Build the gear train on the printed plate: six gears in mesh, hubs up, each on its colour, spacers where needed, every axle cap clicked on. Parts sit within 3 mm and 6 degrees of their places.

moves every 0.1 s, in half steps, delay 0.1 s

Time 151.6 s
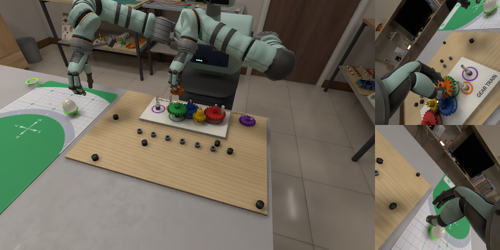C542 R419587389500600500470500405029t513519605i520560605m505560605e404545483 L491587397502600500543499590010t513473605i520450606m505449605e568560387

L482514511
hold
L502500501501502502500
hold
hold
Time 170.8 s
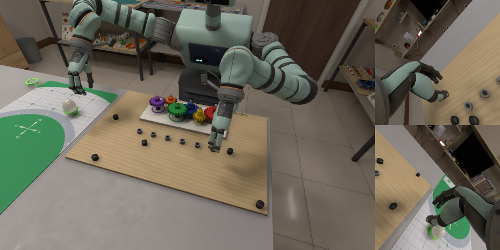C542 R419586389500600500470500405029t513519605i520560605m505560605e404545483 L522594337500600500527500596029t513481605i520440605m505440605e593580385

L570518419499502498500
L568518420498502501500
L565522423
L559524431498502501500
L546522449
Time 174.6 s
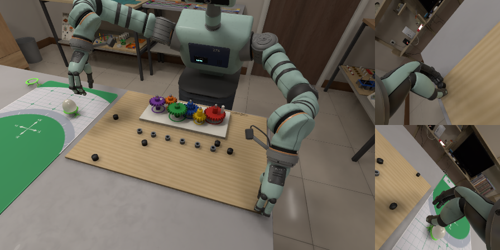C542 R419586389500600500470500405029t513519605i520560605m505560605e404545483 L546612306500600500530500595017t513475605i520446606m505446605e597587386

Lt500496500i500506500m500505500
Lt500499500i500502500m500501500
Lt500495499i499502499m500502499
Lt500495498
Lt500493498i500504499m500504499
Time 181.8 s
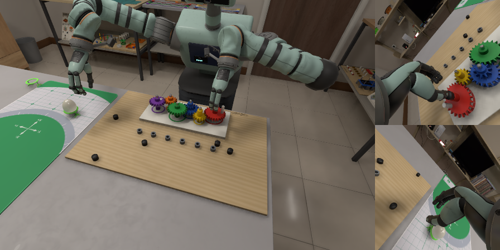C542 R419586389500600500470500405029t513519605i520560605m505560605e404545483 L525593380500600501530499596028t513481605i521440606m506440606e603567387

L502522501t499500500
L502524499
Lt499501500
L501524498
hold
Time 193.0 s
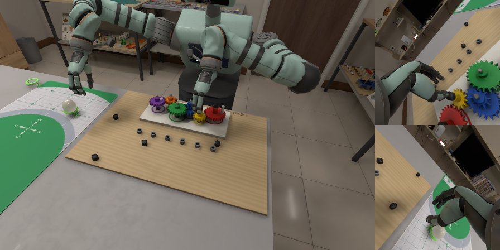C542 R419587388500600500470500405029t513519605i520560605m505560605e404545483 L511592375500600501530499596028t512481605i520440606m505441605e589569384

L503508503
L502512501
L502520499
L502524499t500502500
L502524499
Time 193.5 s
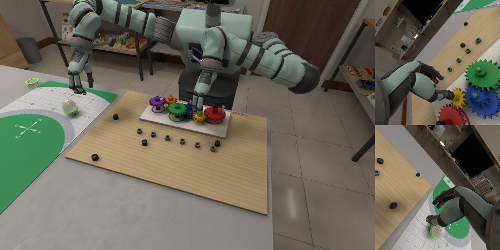C542 R419586389500600500470500405029t513519605i520560605m505560605e404545483 L511593375500600501529500596027t513480604i520440606m505441605e589570384

Lt500503501
hold
Lt500503502
L502520499t500503502
L502510501t501504502
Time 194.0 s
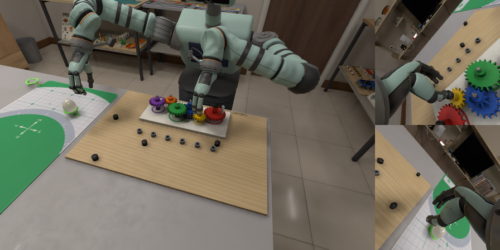C542 R419587389500600500470500405029t513519605i520560605m505560605e404545482 L511593375500600502529498596027t512480603i520440606m505441605e589570384

L504500501496500499500
L508490498494496500500
L511482495494492500500
L518486484496482499500
L528498473498472501500t499498499
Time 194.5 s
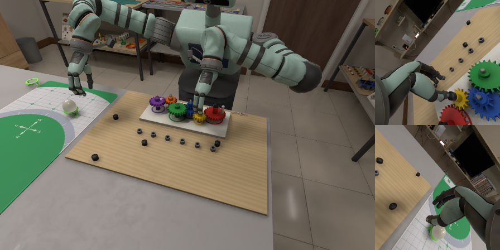C542 R419587388500600500470500405029t513519605i520560605m505560605e404545483 L512592374501600500527500596031t513483605i520440606m505441605e590567384

L527508471498468501500
L523512472500468500500e500498500
L522512475500468500500t500499500e498498501
L520512477498468499500e496494501
L521512479498468499500
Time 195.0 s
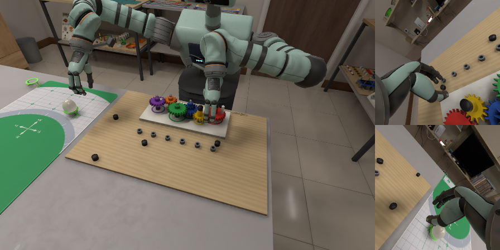C542 R419586388500600500470500405029t513519605i520560605m505560605e404545483 L518594366501600499498501600029t513481604i520440606m505441605e591563385

L519516480500468500500
L520518477500468500500
L520520477500468500500e494486502
L520524477500470500500e492490500
L520526477500472500500
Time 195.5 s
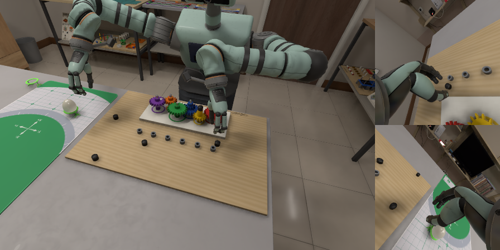C542 R419586388500600500470500405029t513519605i520560605m505560605e404545483 L523599360501600499468501595028t513481605i520440606m505441605e590559386

L514524485500480500500
L507518496
L504514501498498501500
L502512501
L501508502
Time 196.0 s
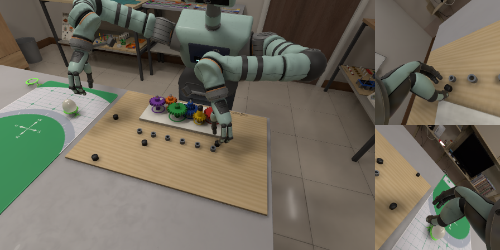C542 R419586389500600500470500405029t513519605i520560605m505560605e404545483 L526606356501600499454501589028t513481605i520440606m505441605e589559386

L501504502
hold
hold
hold
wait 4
L503506503501500502500
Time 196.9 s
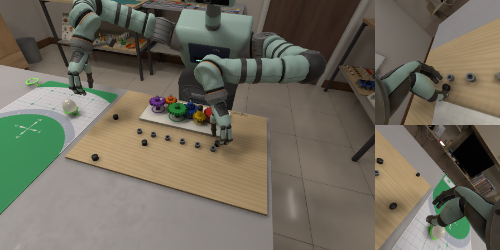C542 R419586389500600500470500405029t513519605i520560605m505560605e404545483 L526608356501600499454501589028t513481605i520440606m505441605e589560385

L503514503503500503500
L504516501
L502514501
L501508504
L501504504
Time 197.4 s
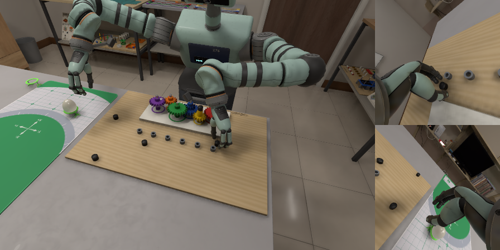C542 R419586389500600500470500405029t513519605i520560605m505560605e404545483 L526611356500600501454499589028t513481605i520440606m505441605e590563385

L502500501
hold
hold
Lt500497500i500505499m501503500
Lt500495500i500507499m501505500
Lt500495500
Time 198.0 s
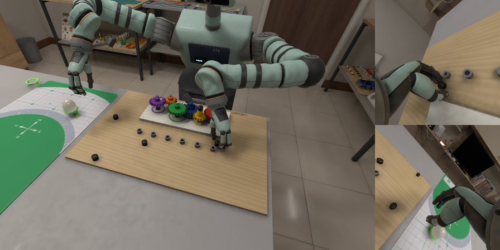C542 R419586389500600500470500405029t513519605i520560605m505560605e404545483 L526612356500600501454499589026t513480605i520442605m505442605e590563385

Lt500495500i500505500m500505500
Lt500495500i500504500m500505500
Lt500495500i500504500m500505500
Lt500495500i500505500m500505500
Lt500499500i499500500m500501500
Lt500495498i499502499m499502499
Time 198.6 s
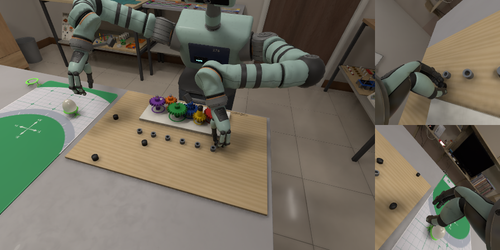C542 R419586389500600500470500405029t513519605i520560605m505560605e404545483 L526612356500600501454499589013t513474605i521449606m506449606e590563385

hold
Lt501493498i500504499m500503499
Lm500503499
hold
hold
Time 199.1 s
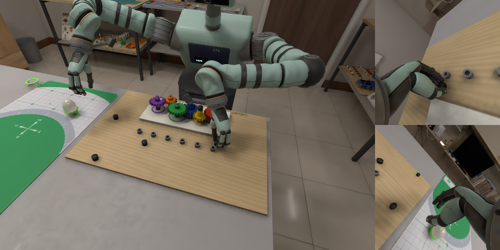C542 R419586389500600500470500405029t513519605i520560605m505560605e404545483 L526612356500600501454499589011t513473604i521449605m505450605e590563385

L501472504498504501500
L498446509498512501500
L491430519500522500500
L482428530500528500500e501482504
L476438540500532500500
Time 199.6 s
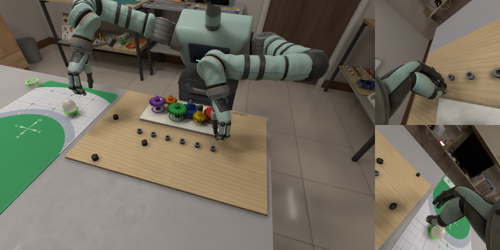C542 R419586389500600500470500405029t513519605i520560605m505560605e404545483 L525603358500600500462500593011t513473605i521449605m505450605e591559386

L476452545500532500500
L472464548500532500500
L471470550500534500500
L470476553500534500500
L468482555500532500500
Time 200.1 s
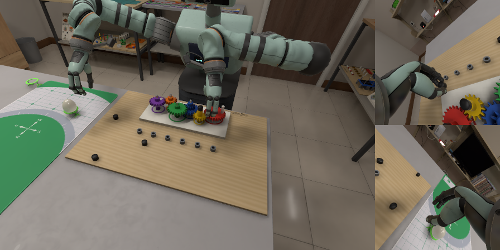C542 R419587389500600500470500405029t513519605i520560605m505560605e404545483 L518591370500600499493501600011t513473605i521449605m505450605e590555387

L467488558502532501500e477518494
L464492561502532501500
L464500561500530500500
L467508558500524500500
L480514539502514501500
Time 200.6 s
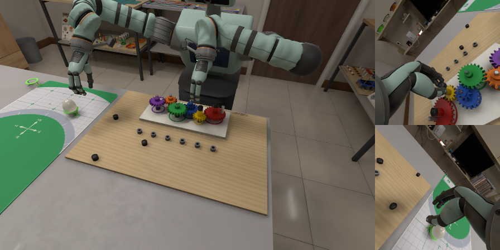C542 R419586389500600500470500405029t513519605i520560605m505560605e404545483 L508589386500600499523501597011t513473605i521449605m505450605e584556386

L492514517502506501500
L499508504500502500500
hold
hold
hold
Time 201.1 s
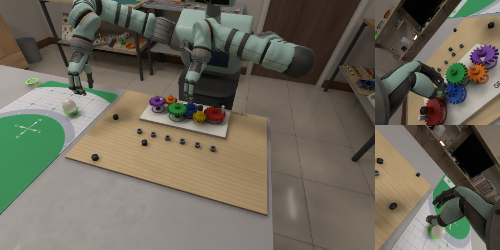C542 R419586389500600500470500405029t513519605i520560605m505560605e404545483 L505592391500600500529500596011t513473605i521449605m505450605e581557386

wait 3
L504498501
L504500501
L504506501
L502510501
L502510501
L503508503
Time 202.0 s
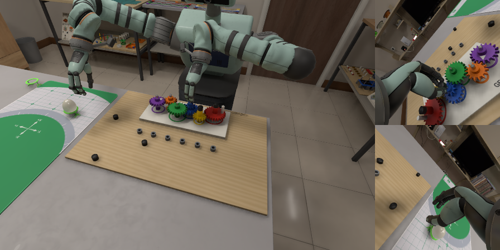C542 R419586389500600500470500405029t513519605i520560605m505560605e404545483 L505594391500600500529500596011t513473605i521449605m505450605e581559386

L503506503
L502504501
Le499520496
hold
hold
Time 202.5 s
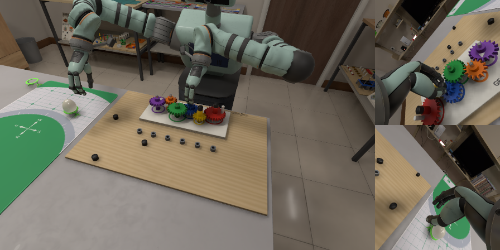C542 R419586389500600500470500405029t513519605i520560605m505560605e404545483 L505596391500600500529500596011t513473605i521449605m505450605e581561385

hold
Lt500496499m500502499
Lt500499500i500501500m500501500
Lt500501500i500499500m500499500
Lt500501500i500498500m500498500
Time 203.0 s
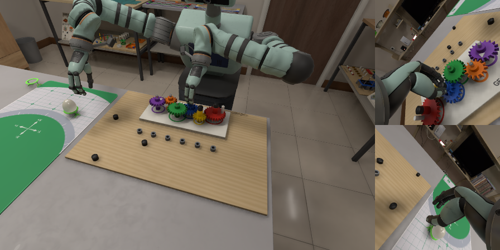C542 R419586389500600500470500405029t513519605i520560605m505560605e404545483 L505596391500600500529500596012t513474605i521449606m505450605e581561385

Lt500502500i500498500m500497500
Lt500502500i500497500m500497500
Lt500505500i500494500m500494500
Lt500506500i500493500m500493500
Li499495500
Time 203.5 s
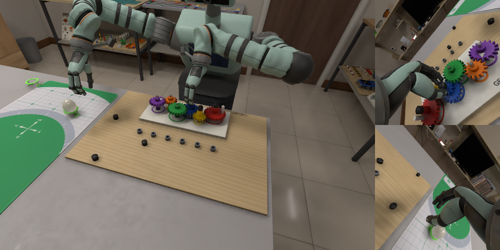C542 R419586389500600500470500405029t513519605i520560605m505560605e404545483 L505596391500600500529500596021t513478605i521444606m505445605e581561385

Lt500502500
hold
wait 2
L502484501501500502500
L501472502
L498472494
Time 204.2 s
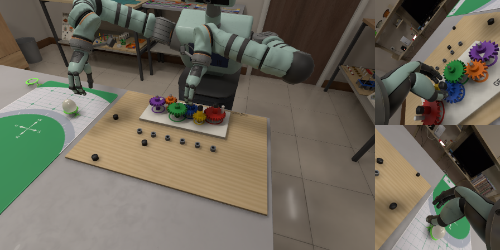C542 R419587389500600500470500405029t513519605i520560605m505560605e404545483 L505595390500600500529500596028t512481605i520440606m505440606e581560385

L496480485
L493490477
L493498477
L498502486
L501504498
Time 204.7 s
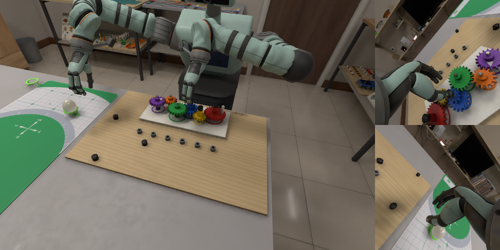C542 R419587389500600500470500405029t513519605i520560605m505560605e404545483 L503591386500600500529500596028t512481605i520440606m505440606e581560385

L502506501
L501506502
L502508501
L502512501
L502518501
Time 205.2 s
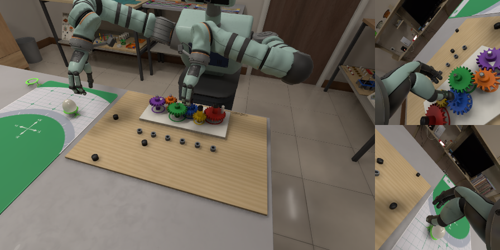C542 R419586389500600500470500405029t513519605i520560605m505560605e404545483 L503593385499600500529500596028t512481605i520440606m505440606e581562385

L502524499t500501500
L502524499
hold
Lt501503501
hold
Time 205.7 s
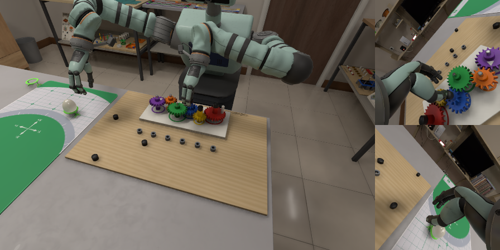C542 R419586389500600500470500405029t513519605i520560605m505560605e404545482 L503593386499600501529499596027t512480603i520440606m505440606e581562385

L502520499t501507502i500497500m500497500
L502510501
R504494499 L503498503t502508502i500497500
R509486495 L513486502496500499500t502508501e506498500
R519478492 L530474502495500497500t502507501
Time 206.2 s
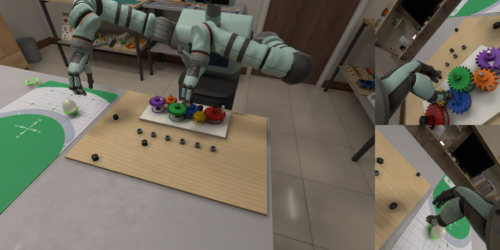C542 R419587388500600500470500405029t513519605i520560605m505560605e404545482 L503593386500600502529499596032t512483605i520438606m505438606e581561385

R544486479499500502500 L560468499496500499500t500501500
R567502464e526476438 L590470494t499498500
R578516452 L607478489t499496499
R579522450 L611482488e609514522
R579526450 L609486489
